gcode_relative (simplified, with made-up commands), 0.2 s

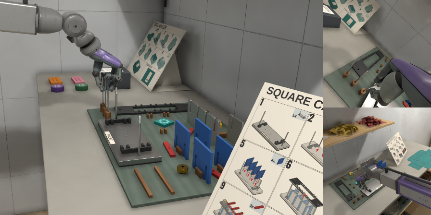R 739 -8 922, 0 0 -100, 100 4 0, 12, tips 14 28 122, 17 57 121, 4 53 122, -9 31 78, -19 32 70. Base. Camera 388 -1070 1229, 43 84 -32, 90 -44 4

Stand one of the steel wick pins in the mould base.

G91 G1 X-2.5 Y-0.1 Z-4.7 A0.0 B0.0 C0.0 S12.1
